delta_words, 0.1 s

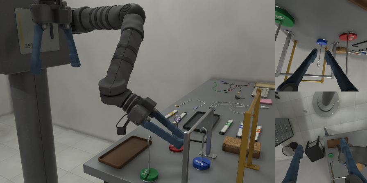R -226 110 674, 0 100 0, 53 0 85, 124. L 122 324 650, 80 53 -29, 35 0 94, 26. Camera 398, 0 26 96, 100 0 0

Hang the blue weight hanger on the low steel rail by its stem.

L right 16 down 7 near 6 tipaway 0
